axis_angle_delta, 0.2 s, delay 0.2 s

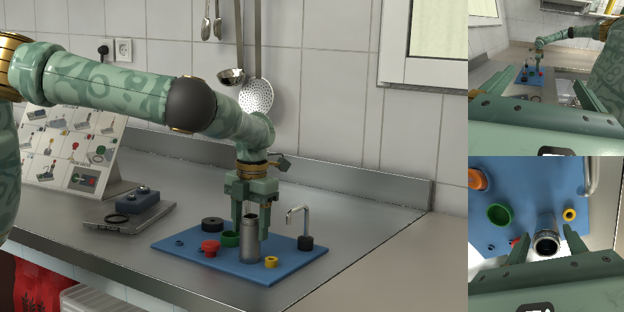R 418 -483 78, -1 1 -100, -13 -99 -1, 62. L 399 148 351, -5 -100 -7, -99 6 -12, 110. Base. Camera -638 -1153 546, 80 54 -24, 56 -83 1

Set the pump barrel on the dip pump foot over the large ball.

right position: 0.0 -0.1 0.1; gripper: 3.8
left position: 0.0 0.0 0.0
base: 0.0 0.0 0.0
